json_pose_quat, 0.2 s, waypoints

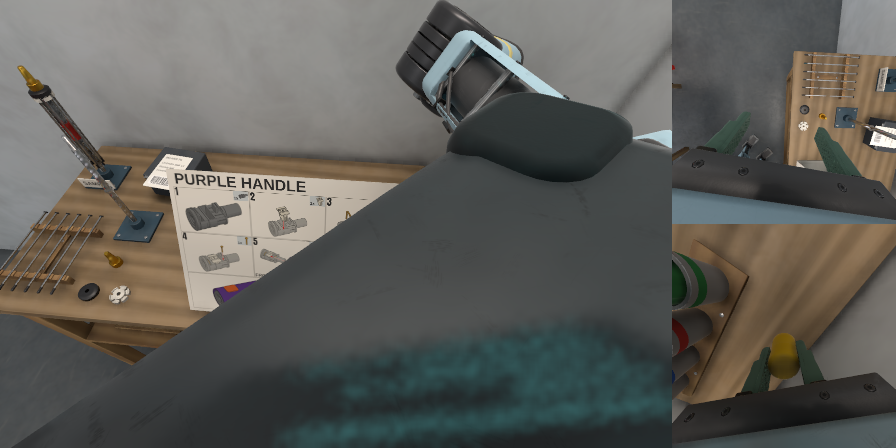R 354 -678 98, 0 0 -100, 100 2 0, 33. L 602 263 324, 17 12 -98, 56 -83 -1, 90. Base. Head -40 54. Camera 90 -47 657, 45 -38 -81, -64 -77 0
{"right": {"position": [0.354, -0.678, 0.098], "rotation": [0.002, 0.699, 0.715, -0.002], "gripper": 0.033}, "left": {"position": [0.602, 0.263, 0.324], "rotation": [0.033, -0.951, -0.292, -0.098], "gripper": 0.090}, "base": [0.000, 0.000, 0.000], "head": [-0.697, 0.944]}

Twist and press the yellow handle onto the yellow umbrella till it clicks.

{"right": {"position": [0.334, -0.685, 0.147], "rotation": [-0.003, 0.648, 0.762, -0.003], "gripper": 0.000}}
